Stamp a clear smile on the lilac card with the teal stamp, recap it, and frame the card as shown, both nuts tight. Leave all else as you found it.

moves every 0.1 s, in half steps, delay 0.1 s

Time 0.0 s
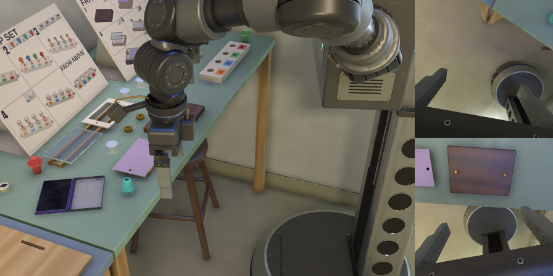C535 R487653548500600500511500599110e516542589 L480642425500600500511500599110e533550399

hold
B503500494
B512500480
L497500503 B524499462
R493504507 B534498447
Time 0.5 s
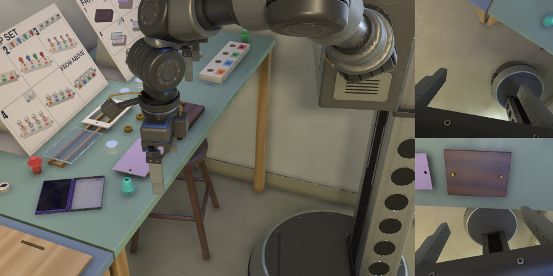C535 R486653552499600500515500599110e516542591 L475641429499600500515500599110e528550400

L488502508 B539498438
B540498438
B536498443
B527499455
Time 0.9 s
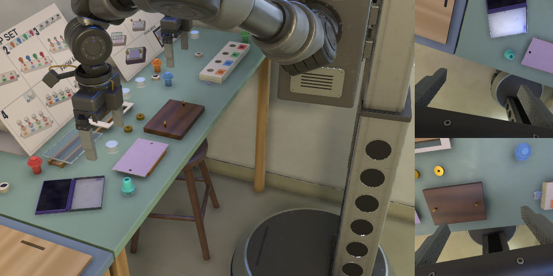C535 R475654576500600500532500595110e513542607 L442642457500600500532500595110e493550417

L506498497 B516499474
hold
R505496493 L506498492
hold
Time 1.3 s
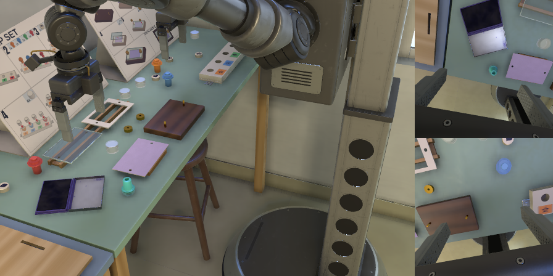C535 R473653585500600500538500592110e512542616 L432642468500600500538500592110e475549429

L503500497
hold
hold
hold
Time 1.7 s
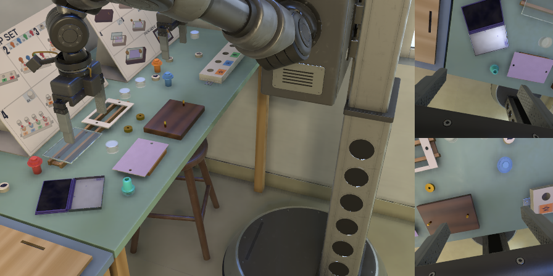C535 R473653584500600500538500593110e512542616 L432642467500600500538500592110e476550428

hold
hold
hold
hold
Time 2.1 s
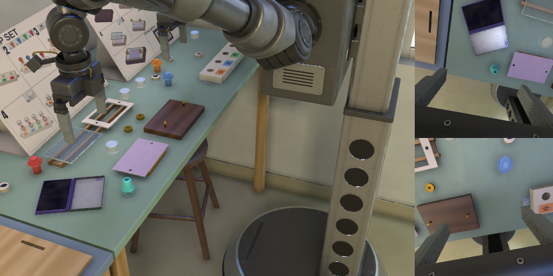C535 R473653584500600500538500593110e512542616 L433642467500600500538500592110e476550428

R500508500e500508500 L500508500e500508500
R500524500e500524500 L500524500e500524500
R500544500e497542500 L500544500e499542499
R500556500e496552501 L500556500e497552500
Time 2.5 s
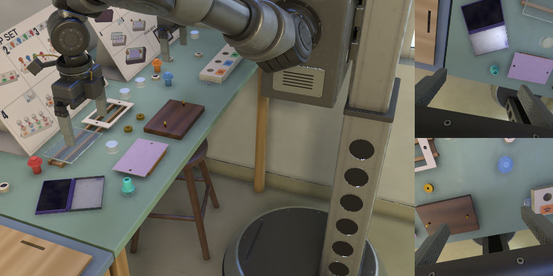C535 R473656584500600500538500592110e512544616 L433645467500600500538500592110e476551428

R500556500e496552501 L500556500e497552500
R500550500e497550500 L500550500e500548500
R501540501e503542500 L501540501e503544500
R501526501e507532499 L501526501e506534500
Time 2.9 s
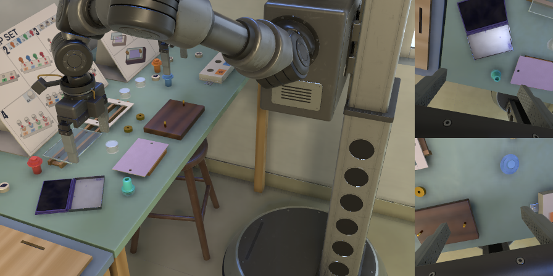C535 R473667584500600500538500592110e511554616 L433655467500600500538500592110e475561428

hold
L500500500
hold
hold
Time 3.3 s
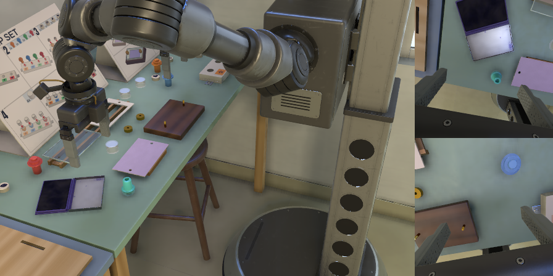C535 R473669584500600500538500593110e512557616 L433657467500600500538500592110e476565428

hold
R499502499503530506460 L510514505500518500460
R499502499507560510460e494508505 L522530509500538500460
R500502497509580513460e488516505 L539556516500554500460
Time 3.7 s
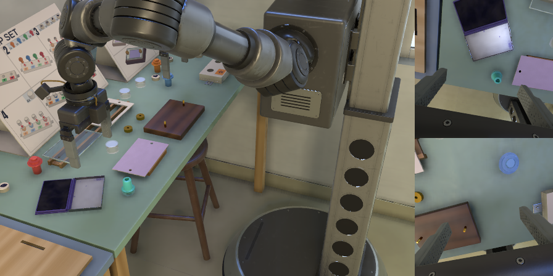C535 R473669584498600501548500588098e512558616 L434659468500600500544500590110e476566428

R502502496511584512460 L550574522500558500500
R503504494514586512473 L557582524500560500460
R506506492517588509500 L553576522500560500463
R509506489517590506500e476526457 L540556517501558499500
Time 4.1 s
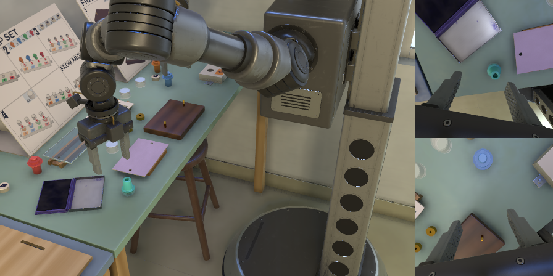C535 R473670583494599512588500548070e510560614 L443673472500600500575500566061e473570427

R510508488518594505500e469536458 L525536512501550499500
R513510485520598501500 L512518508500532500500
R515510481520600498500
R518510475520604495500
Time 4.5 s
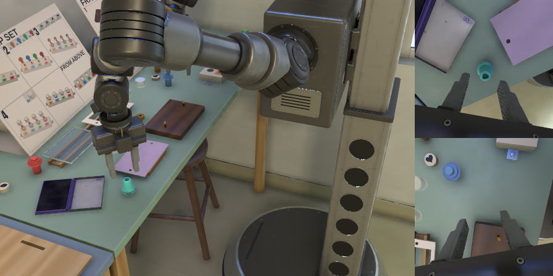C535 R475671581504597525599499487050e505566606 L447679474500600500591500542044e469573428

R521512473520608492500
R522512471519608488500e474554466
R524512470515612484500e474556483
R521510467512612481500e477552505
